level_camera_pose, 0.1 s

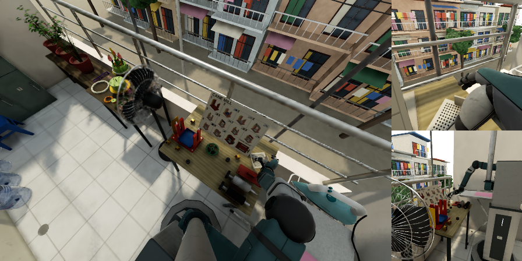R 439 836 265, -7 74 67, 99 0 11, 96, tips 15 -15 121, 21 109 122, 4 110 124. Base. Head 125 61. Camera 895, 0 87 49, 100 0 0
R610709316493574567599500511096t500500500i500500500m500500500 B500500500 E500500

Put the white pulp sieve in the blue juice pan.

R610711316493574566599500511096t500503501i500499500m500498500
